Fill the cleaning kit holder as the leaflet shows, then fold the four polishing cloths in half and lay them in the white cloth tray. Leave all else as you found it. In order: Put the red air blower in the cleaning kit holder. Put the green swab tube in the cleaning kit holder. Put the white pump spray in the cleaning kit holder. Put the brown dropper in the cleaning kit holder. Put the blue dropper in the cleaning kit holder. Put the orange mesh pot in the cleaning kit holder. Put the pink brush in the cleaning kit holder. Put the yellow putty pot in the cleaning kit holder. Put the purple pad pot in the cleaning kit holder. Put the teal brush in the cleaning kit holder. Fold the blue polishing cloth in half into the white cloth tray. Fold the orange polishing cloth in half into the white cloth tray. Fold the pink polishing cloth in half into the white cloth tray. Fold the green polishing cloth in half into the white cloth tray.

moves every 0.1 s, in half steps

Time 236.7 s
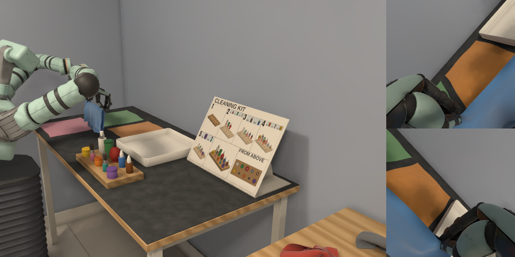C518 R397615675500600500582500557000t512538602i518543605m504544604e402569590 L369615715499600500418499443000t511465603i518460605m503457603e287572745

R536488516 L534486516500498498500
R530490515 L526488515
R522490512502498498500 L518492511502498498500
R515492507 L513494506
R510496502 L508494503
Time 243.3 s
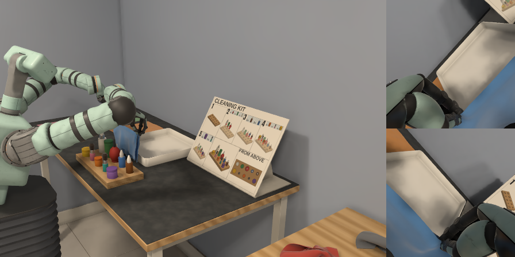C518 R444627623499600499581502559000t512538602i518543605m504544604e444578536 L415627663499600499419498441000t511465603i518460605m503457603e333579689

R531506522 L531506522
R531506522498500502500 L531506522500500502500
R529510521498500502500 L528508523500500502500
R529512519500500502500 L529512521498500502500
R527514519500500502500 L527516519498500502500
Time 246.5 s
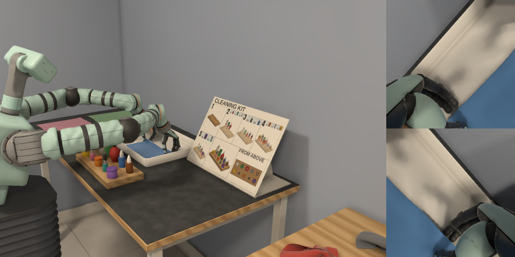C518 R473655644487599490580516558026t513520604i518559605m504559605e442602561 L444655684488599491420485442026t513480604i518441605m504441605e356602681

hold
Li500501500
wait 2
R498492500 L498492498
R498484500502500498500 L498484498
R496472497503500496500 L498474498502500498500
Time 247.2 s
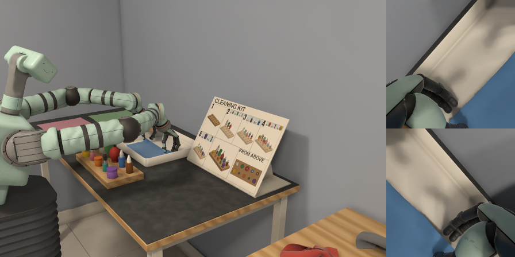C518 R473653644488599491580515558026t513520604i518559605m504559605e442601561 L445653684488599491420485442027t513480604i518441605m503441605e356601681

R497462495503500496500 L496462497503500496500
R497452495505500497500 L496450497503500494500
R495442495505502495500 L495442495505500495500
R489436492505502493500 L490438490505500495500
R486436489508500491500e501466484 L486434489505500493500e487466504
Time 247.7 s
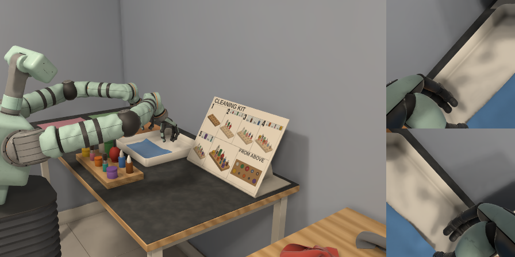C518 R472639643494600496581507558026t513520604i518559605m504559605e443595557 L443639683493600495419492441027t513480604i518441605m503441605e353595682

R484438487506500491500 L484436489506500491500e483466505
R484440487505500493500 L484442487505500493500
R486450489505500495500 L486452489505500495500
R489462492503500496500 L489460492503500496500
R493474495 L493472495500500498500
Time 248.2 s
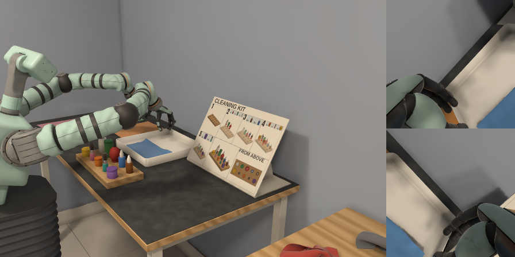C518 R469626641500600500581500558026t513520604i518558605m504559605e443586552 L440626681499600499419499441027t513480604i518441605m503441605e348586684

R494482497500500498500 L495482495500500498500
R494490497 L496490497
R496494497
hold
hold
hold
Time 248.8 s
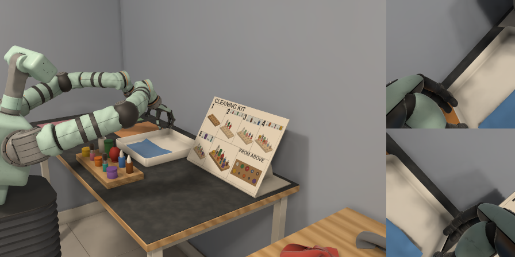C518 R469625641500600500581500558026t513520604i518559605m504559605e443585551 L440625680500600500419499441027t513480604i518441605m503441605e348585684

B500506500
B501516500
B503528499
B504538499
B504547500
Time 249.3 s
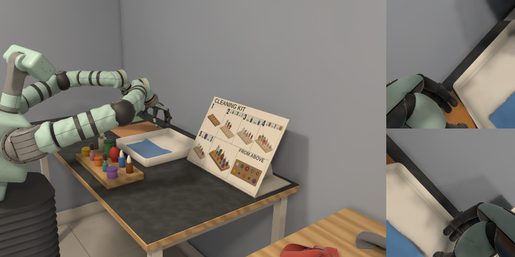C518 R463625650500600501581500558026t513520604i518558605m504559605e437585562 L435625690500600500419499441027t513480604i518441605m503441605e342586694

B504555500
B505560499
B505562500
B505563500
B505562500
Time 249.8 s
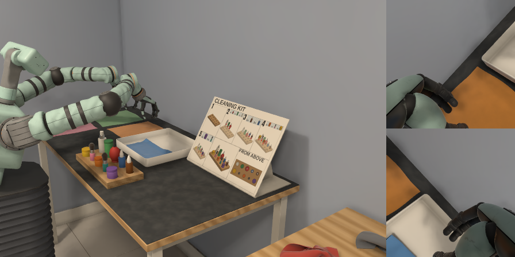C518 R446625679500600500581500558026t513520604i518558605m504559605e420585589 L418625718500600500419499441027t513480604i518441605m503441605e325585722

B505558500
B504552499
B503544499
B503535500
B502525500
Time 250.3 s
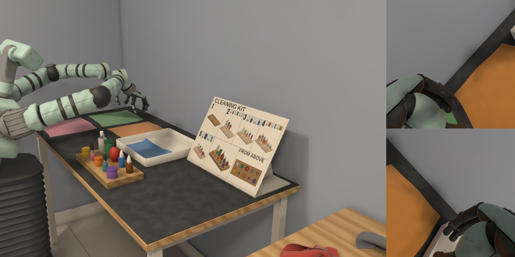C518 R432625702501600500582499558026t513520604i518559605m504559605e407585612 L404625742500600499419499442027t513480604i518441605m503441605e312585745

L501496494502500500500 B501513500
hold
L501496492
hold
hold
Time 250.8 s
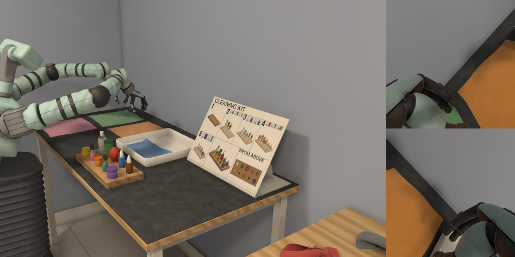C518 R431625704500600501582500558026t513520604i518558605m504559605e405585615 L403625744500600500419500442027t513480604i518441605m503441605e310585748

hold
R500500502t500494500i500507500m500506500 L500500502t500506500i500494500m500494500
R504504501t500488500i500512500m500512500 L504504501t500512500i500488500m500488500
R510510502 L508510501
R513518506 L513516506
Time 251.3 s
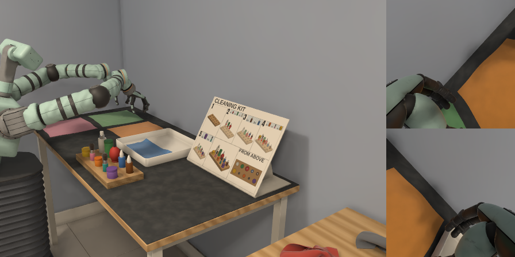C518 R432626705500600500582500558045t513511604i518568605m504569605e405587616 L404627745500600500419500442045t513489604i518432605m503431605e311587748

R518526511 L518524511m500498500
R522530514 L520532514
R522536514 L522536514
R522538514500498500500 L522538514
R520542512 L518542511500500498500
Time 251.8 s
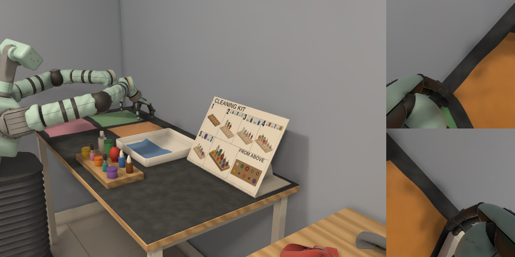C518 R439636709500600500581500558050t513508604i518570605m504571605e405593621 L410637749499600500419499442050t513492604i518429605m503429605e317593746

R515544509 L515544509
R509546506 L509546508
R506546503 L506548503
R502546500 L502544500
R498544498 L498542498
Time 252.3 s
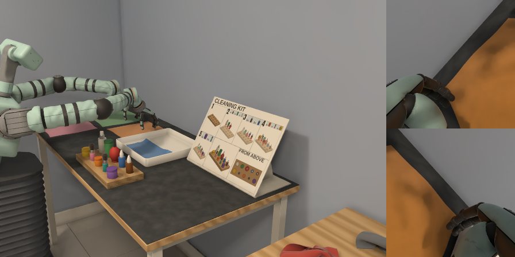C518 R442650711500600500581500559050t513508604i518570605m504571605e404601624 L413650751500600500419500442050t513492604i518429605m503429605e319601745

R498536498 L498536498
R498526498 L498528498
R496516497 L496516499
R496508497 L496508499
R498502498
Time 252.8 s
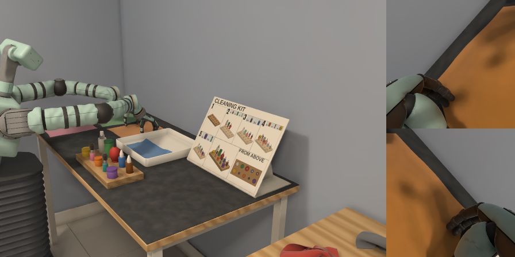C518 R442658711500600500581500559050t513508604i518570605m504571605e404605625 L413658751500600500419500442050t513492604i518429605m503429605e320605745

L496498497
hold
hold
R496498497
R496500497 L498498500
R496502497 L498502500
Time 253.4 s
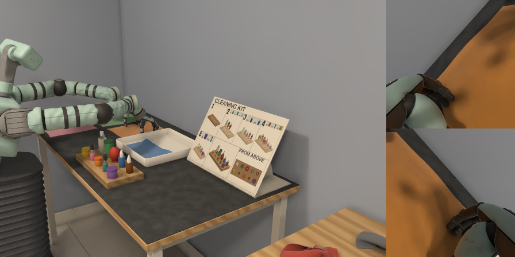C518 R442658711500600500581500559050t513508604i518570605m504571605e404606625 L413658751500600500419500442050t513492604i518429605m503429605e319605745

R498502498 L498502498
R498504498 L496502497
hold
L498504498
R498504498m500499501
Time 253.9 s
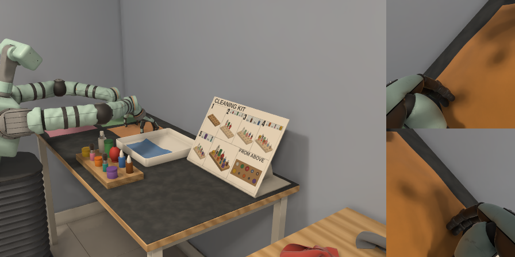C518 R442659711500600500581499559050t513508604i518571605m504571605e404606625 L413659751501600500419501442051t513492604i518429605m503429605e320606745

Rt500500501 Lm500501501
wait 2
Rm499499501
L498502498m500502501
Rt500499500 Lt500499501
Rt500499500
Rm500499500
Lm501501500
Rt500501500i500497500m500496500 Li500503500m500504500
R498504498t500504500i500495500m500495500 Lt500497499i500506500m500505499
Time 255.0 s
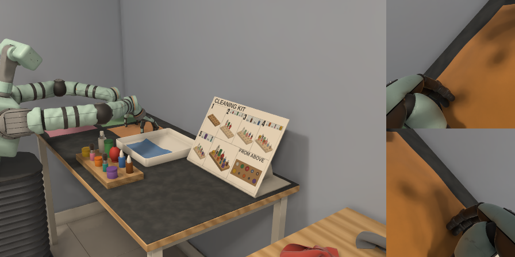C518 R442658711500600500581500559049t513509605i518570605m503571605e404606625 L413659751501600500419501442050t513492605i518430605m503429605e320606744

Ri500495500 Lt500498499m500505500
Ri500495500m500499500 L498502498t500497499i500505500m500501500
Ri500495500 Lt500495500i500505500
R498502498i500495500 Lt500495500
Ri500495500m500499500 Lt500495500i500505500
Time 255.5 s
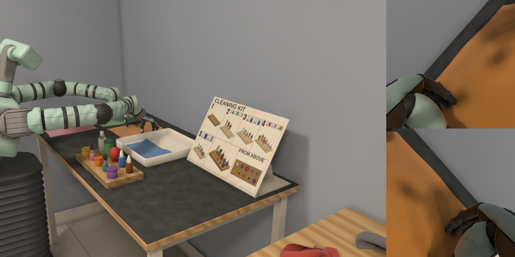C518 R442658711500600500581500559045t513509605i518563605m504571605e404606625 L413659751501600500419501442042t513489604i518438605m503430605e320606744

Rt500499500i500495500 Lt500495500i500504500
R498504498i500495500 Li500504500
Ri500494500 L496504497t500496500i500504500
Ri500498499 Lt500495500i500505500
Rt501513499i499490498m500496500 L498502498i500505500
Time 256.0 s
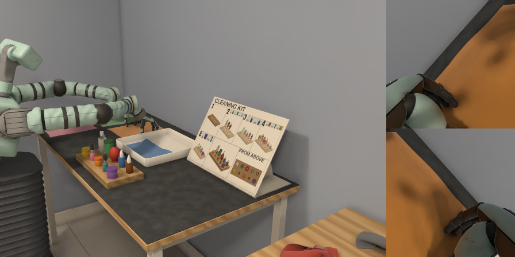C518 R442658711500600501581499558045t513509605i518562606m504570605e404606625 L413659751500600500419501442037t513486605i518443605m503429605e320606745

Rt502526495i499482495m500491499 Lt500495500i500505500m500501500
Rt503535490i499478493m500487498 Lt500495500i500505500
R498506500t503532489i499482493m500485497 L498504498t500495500i500506500
Rt501519492i500487495m500485497 Lt500495500i500507500
R496502497t502516493i500487495 L496504497t500495500i500502499m500499500
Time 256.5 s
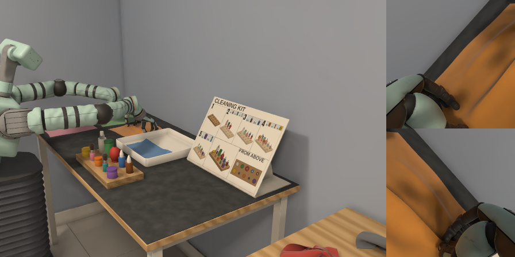C518 R442659711500600500581500559004t514534600i517545602m503557603e404606625 L414658751501600500419501441029t513481605i518447607m503430605e320606745

Rt502516493i499485495m500492499 L496504497t500495500
R498502498t502517492i495484494m500494499 Lt500495500
R500504498t502518491i495484493m500494499 Lt500495499
Rt503519491i496482492m500493499 Lt500495500
Rt503519490i497481491m500493498 Lt500494499
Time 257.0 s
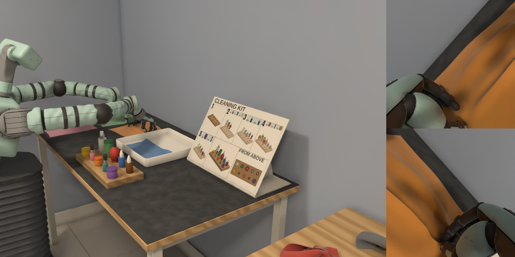C518 R442659712500600500581500559000t512536600i518543604m503549603e404606625 L413658751500600500419500442026t513477605i518449605m503428605e320606745

Rt504520490i498480490 Lt500494498i500503499m500502500
Rt504520490i498479490m501492497 Lt501481493i499512496m500507499
Lt503471487i499518492m500512498
Ri497480490m501492497 Lt503474487i499517492m500512498
R501504494t505520489i497482489m500491496 Lt503481490i500514493m500510498
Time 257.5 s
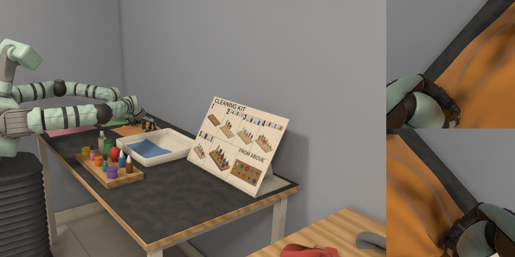C518 R442659712500600500581500559000t511539600i517536603m504549604e404606625 L413659751500600500419500442001t512460599i517456603m503437604e320606744

L498500498i499515493m500506499
R498498498t506520490 L498496498t501512506i500497503m500500502
Ri498486492 L498496498t502512507i500496503m500501502
Lt502511507i500497503m500502502
Rt506520489i498485491m501490496 Lt503504503i500501501m500503501
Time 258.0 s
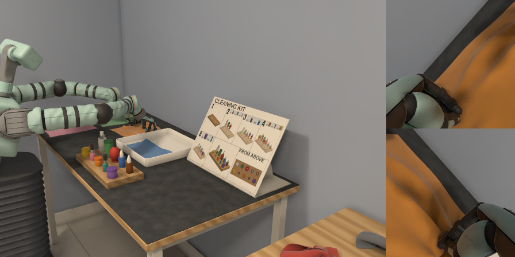C518 R442658711500600500581500558000t510540600i517535603m503549604e404606625 L413659751500600500419500442003t511465603i518457605m503441605e320606745

Rt506521489i497484490m501489496 Lt502498501i500503500m500504500
Li500504499m500505500
Rt507521488m502488495 Lt501496500i500504499
Rt507522488i497484490 Lt502495500m500504500
Lt502495500i499504499m500505500
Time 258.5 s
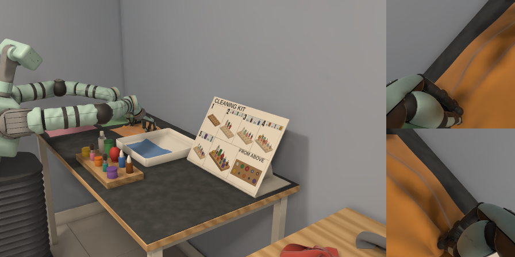C518 R442658711500600500581500558000t510540601i517534603m504549605e404606625 L413658751500600500419500442000t511464605i519458605m503446605e320606745

Lm500505500
Rm500487494 Lm500505500
Ri497484489 Lt502492498m500502499
Lt503487496i499507497m501503498
L498498498t502498499i500498500m500497499
Ri497485490 L498492498t502516501i501482502m500488500
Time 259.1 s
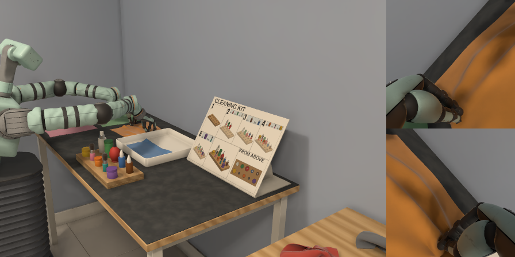C518 R442658712500600500581500559000t510541601i517533602m503549605e404606625 L413658751500600500419500442000t511461605i519458606m504448605e320606744

L498488498t502531500i500474500m500484500
L498488498t502527500i500479500m500485501
L499492492t500518498i499485498m500491500
L502496488t500508499i499493499m500496500
hold
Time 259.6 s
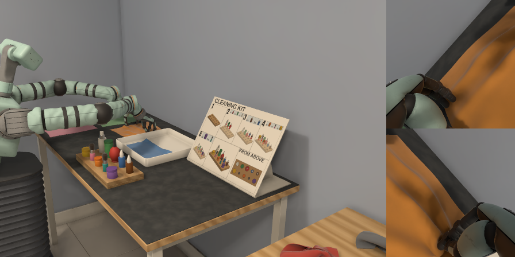C518 R442658712500600500581500559000t510541601i517533602m503549605e404606625 L414657750500600500419500442048t513490605i518431605m503430605e320605744

hold
hold
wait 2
L498500498
hold
L498500498
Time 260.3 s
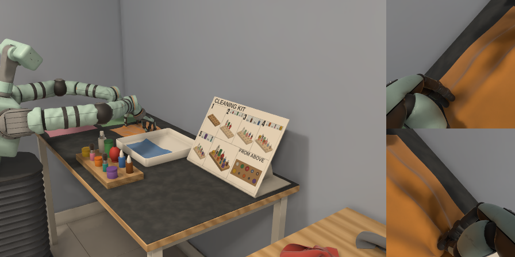C518 R442658712500600500581500559000t510541601i517533602m503549605e404606625 L414657750500600500419500442050t513492605i518430605m503429605e320605744

L498502498
hold
L498500500
L498500500
L498500498
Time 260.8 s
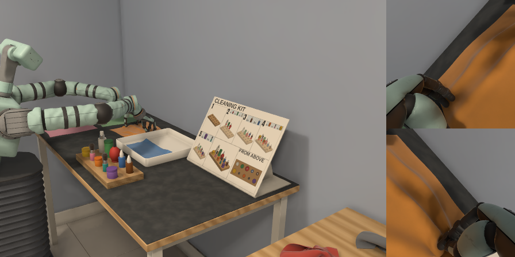C518 R442658712500600500581500559000t510541601i517533602m503549605e404606625 L414658750500600500419500442050t513492605i518430605m503429605e320606744

hold
hold
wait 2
L498500498
L498502498
L498504500
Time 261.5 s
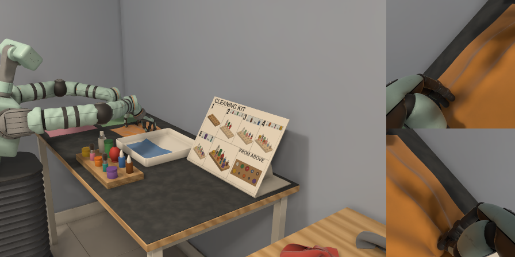C518 R442658711500600500581500559000t510541601i517533602m503549605e404606625 L414659750500600500419500442050t513492605i518430605m503429605e320606744

hold
hold
Lt500499500
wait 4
Lt500499499
hold
hold
Lt500498500
hold
Lt500497501i500501500
Lt500494501i500505500m500505501
hold
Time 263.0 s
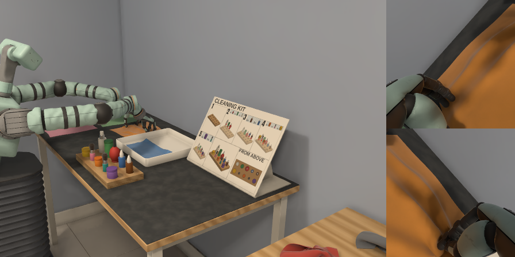C518 R442658711500600500581500559000t510541601i517533602m503549605e404606625 L414659750500600500419500442049t513491605i518431605m503430605e320606744

Lt500495500i500505500m500505500
Lt500496500i500505500m500501500
Lt500496500i500505500
Li500505500
Li500505500
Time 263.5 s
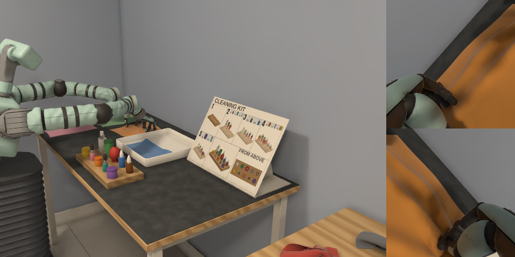C518 R442658711500600500581500559000t510541601i517533602m503549605e404606625 L414658750500600500419500442042t513489605i518439605m503430605e320606744

Lt500495500i500505500m500501500
Li500505500
Li500505500
Lt500494500i500505500m500501500
Li500505500
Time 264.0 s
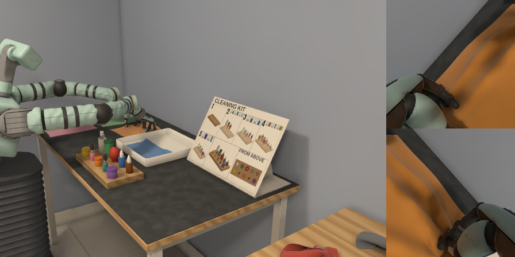C518 R442658711500600500581500559000t510541601i517533602m503549605e404606625 L414658750500600500419500442038t513488605i518446605m503429605e320606744

Lt500498499i500506500
Li500506500
Li500506500
Li500506500
Lt500495500i499505498m500502500
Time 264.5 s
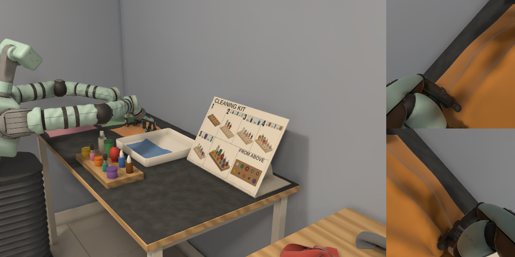C518 R442658711500600500581500559000t510541601i517533602m503549605e404606625 L414658750501600500419501442033t513486604i518451607m503430605e320606744

Lt500490499i499508497m500504500
Lt501488498i499509496m500505499
Lt501490498i499510496m500505499
L496504497
L496504497i500502500
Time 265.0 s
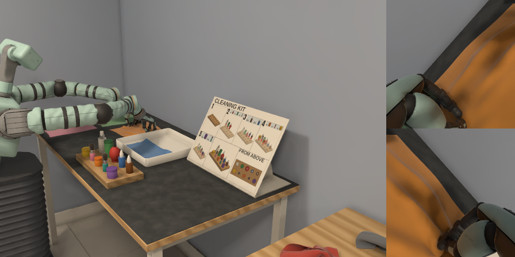C518 R442658711500600500581500559000t510541601i517533602m503549605e404606625 L414659750501600500419501442014t514473602i517461602m503432605e320606744

Li500501500m500505500
L496504497t500498500i500502500m500506500
hold
Lt500498500i500502500m500507500
Lt500497500i500502500
Li500503499m500507499
Lt500497499m500508499
Lt499505501i501496501m500501500
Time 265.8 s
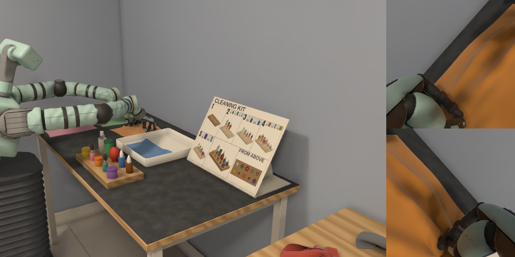C518 R442658711500600500581500559000t510541601i517533602m503549605e404606625 L414659750501600500419501442011t514472603i517463603m503434605e320606744

Lt499500502i501499501m500499501
Lm500499500
Lt499498501
Lt499496500
Lt500495500
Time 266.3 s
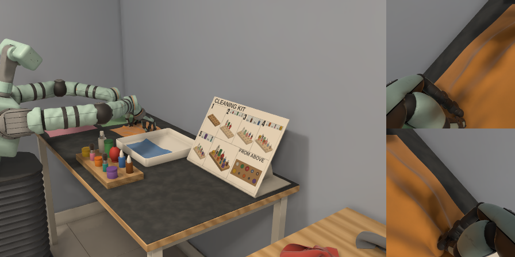C518 R442658711500600500581500559000t510541601i517533602m503549605e404606625 L414659749500600500419500442012t513471605i518461604m503432605e320606744

hold
Lt500494500
Lt500493498i499504498m500502500
Lt501482493i498511495m500506499
L500504500t503471485i497517490m501511498
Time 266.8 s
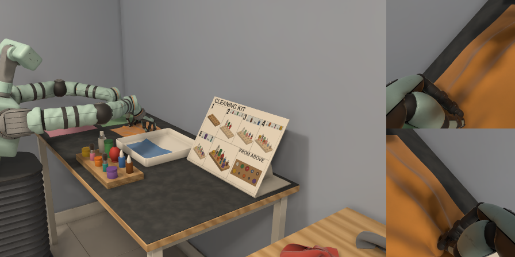C518 R442658711500600500581500559000t510541601i517533602m503549605e404606625 L414659749500600500419500442006t512468605i517462604m503436604e320606744

Lt505466481i496520487m501511497
hold
L496500499t507482489i498514491m500504499
Lt506487492i498511493m500503500
L498500500
L498502500
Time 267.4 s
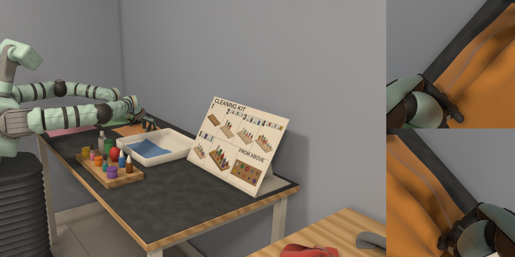C518 R442658711500600500581500559000t510541601i517533602m503549605e404606625 L414659750500600500419500442000t509451597i517469601m504442603e320606744

Lt507486492
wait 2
R498498498 Lm500504499
R498496498 L496498499
R500490498 L496490499
R498484498 L498484498
R496478497 L498476498
R496474497 L496472497
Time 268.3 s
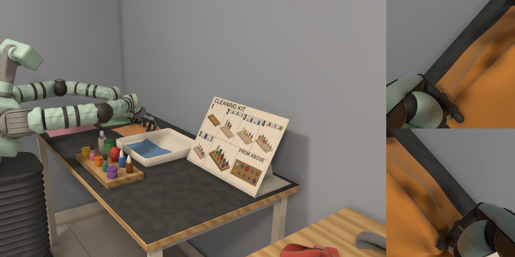C518 R442656711500600500581500559000t510541601i517533602m503549605e404605625 L414657750500600500419500442000t509451598i517469601m504442603e320605744

R498472498 L496472497
R498472498 L498472498
R498478500 L498476500
R498482500 L496480499
R498486498 L496486499
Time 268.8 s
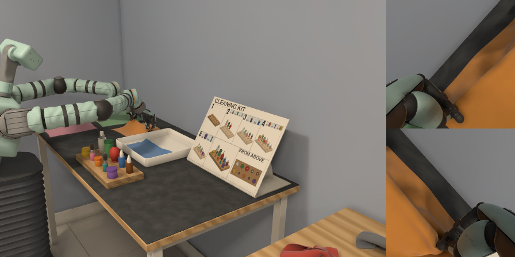C518 R442650712500600500581500559000t510541601i517533602m503549605e404602625 L414650749500600500419500442000t509451598i517469601m504442603e320602744

R496490497 L498490500
R496494497 L498494498
hold
hold
hold
hold
hold
Li498512492
hold
hold
hold
hold
hold
hold
hold
hold
hold
hold
hold
hold
Ri497486491
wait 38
